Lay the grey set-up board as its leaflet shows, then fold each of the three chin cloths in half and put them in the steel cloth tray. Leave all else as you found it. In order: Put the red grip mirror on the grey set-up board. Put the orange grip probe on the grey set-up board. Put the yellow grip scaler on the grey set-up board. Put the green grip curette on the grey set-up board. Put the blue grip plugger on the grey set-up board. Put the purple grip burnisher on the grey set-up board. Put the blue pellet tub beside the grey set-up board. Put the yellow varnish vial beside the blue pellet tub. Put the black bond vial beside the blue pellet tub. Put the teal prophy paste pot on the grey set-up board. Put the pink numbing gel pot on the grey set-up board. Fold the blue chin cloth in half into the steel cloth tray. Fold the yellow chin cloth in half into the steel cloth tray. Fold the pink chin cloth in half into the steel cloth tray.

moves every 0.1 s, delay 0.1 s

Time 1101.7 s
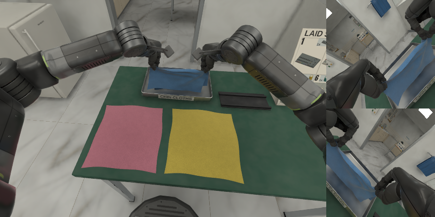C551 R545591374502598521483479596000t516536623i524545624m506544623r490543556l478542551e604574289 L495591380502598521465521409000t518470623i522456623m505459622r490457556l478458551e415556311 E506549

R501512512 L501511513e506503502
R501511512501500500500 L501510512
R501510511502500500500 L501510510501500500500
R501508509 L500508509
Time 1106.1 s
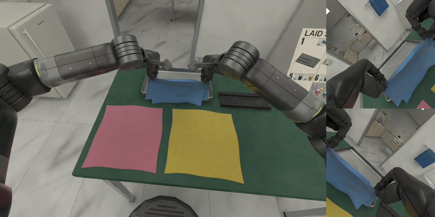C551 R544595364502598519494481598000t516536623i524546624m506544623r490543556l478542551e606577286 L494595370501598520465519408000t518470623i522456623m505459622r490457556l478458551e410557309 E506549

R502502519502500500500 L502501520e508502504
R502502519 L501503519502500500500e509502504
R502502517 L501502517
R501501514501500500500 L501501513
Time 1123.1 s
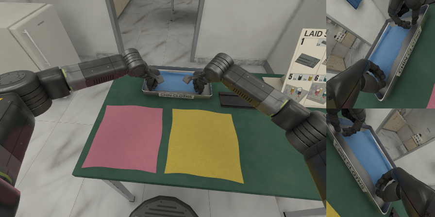C551 R545622374515599500475503597003t515538625i524555625m506556625r490540566l479539560e597580291 L489622379487599506445498417003t515462625i524444626m506444625r490460566l479461560e418563312 E506549

Ri500501500
hold
Ri500501501
hold
R501500500i501502501
R502500500
R504500501
R505500502
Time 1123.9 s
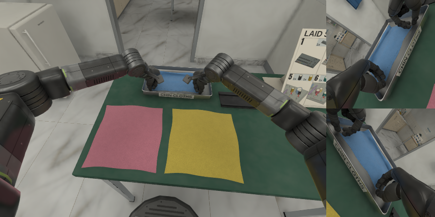C551 R545622374515599500475503597003t515538625i524555625m506556625r490540566l479539560e597580291 L489622380487599506445498417003t515462625i524444626m506444625r490460566l479461560e418563312 E506549

R506500502
R506500502
R506500502i500503501 Li501498500
R506500502
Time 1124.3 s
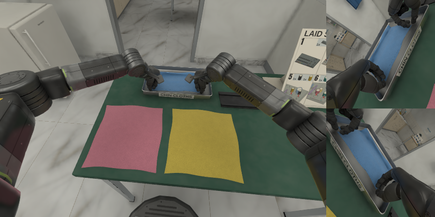C551 R547622375515599500475503597003t515538625i524555625m506556625r490540566l479539560e597580291 L489622380487599506445498417003t515462625i524444626m506444625r490460566l479461560e418563312 E506549

R506500502
R506500502
R506500502i501503501
R506500503e502496501
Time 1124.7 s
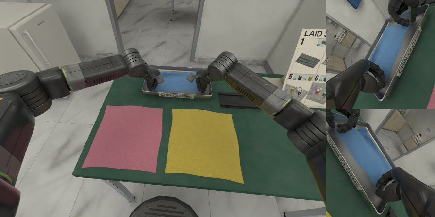C551 R549622376515599500475503597003t515538625i523555625m506556625r490540566l479539560e598579291 L489622380487599506445498417004t515462625i524444625m506444625r490460566l479461560e418564312 E506549

R506500503
R505500502
R504500502 Li500498501
R504500501
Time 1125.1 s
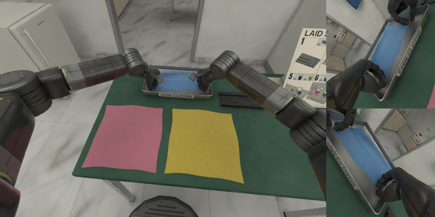C551 R550622377515599500475503597003t515538625i524556625m506556625r490540566l479539560e598578291 L489622379487599506445497417004t515462625i524444625m506444625r490460566l479461560e418563312 E506549

hold
R502500500
Li500499501
hold
Ri500501501
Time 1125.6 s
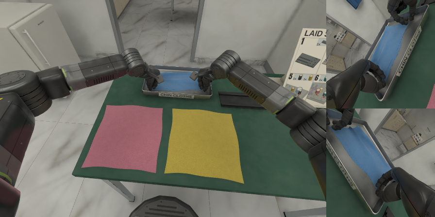C551 R551622377515599500475503597004t515538625i524557626m506556625r490540566l479539560e598578291 L489622379487599506445498417003t515462625i523444626m506444625r490460566l479461560e418563312 E506549

Li501498501
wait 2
R501499499i500501500 L499500499i501498500
R500496499 L500498499
R500491499 L500493499i500498500
R499484499 L500486499
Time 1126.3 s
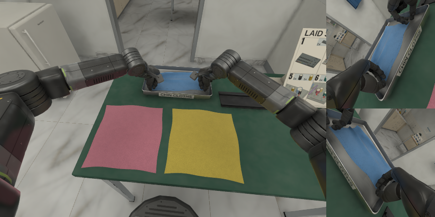C551 R551621377515599500475504597004t515538625i524557626m506556625r490540566l479539560e598578291 L489621379487599505445497417004t515462625i524443626m506444625r490460566l479461560e418563311 E506549

R499480499i500499499 L500481500i499501500
R499479498 L500480499
R499481496500500501500 L501481498500499500500
R499483493501501502500 L501482496500497499500
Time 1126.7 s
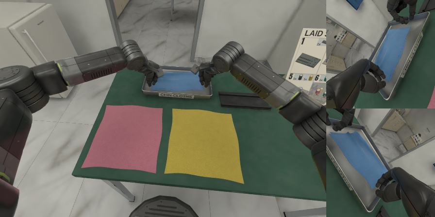C551 R551614377515599500475503597003t515538625i524556625m506556625r490540566l479539560e599575292 L489614379487599506445497417004t515462625i524444626m506444625r490460566l479461560e417561312 E506549

R499484490501501503500 L503482494500495497500e498491500
R499484487501501503500 L503483491500494496500
R499485485501501504500 L503484490500494497500
R499486485501502504500 L503484490501493497500
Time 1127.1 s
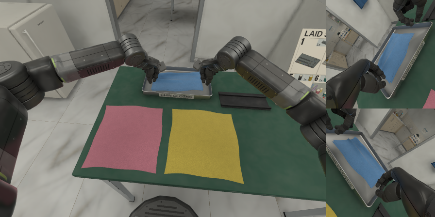C551 R550607373511599502477501597003t515538625i524556625m506556625r490540566l479539560e602574290 L490608377490599505451499413003t515462625i523444626m506444625r490460566l479461560e416557312 E506549

R499487487501501503500 L504485491501494497500
R499488488501501503500 L503487491500495497500
R499491491 L502490493500496497500
R499494494 L501493496500497498500
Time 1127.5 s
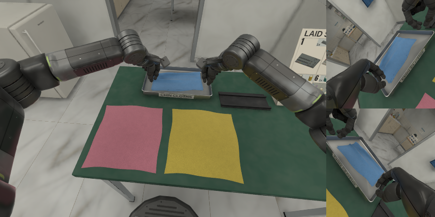C551 R550603368506600503479498598003t515538625i524556625m506556625r490540566l479539560e606574288 L492602373494600505458502409003t515462625i523444626m506444625r490460566l479461560e414556311 E506549

R499496497500500501500
L500498498
hold
L500499499
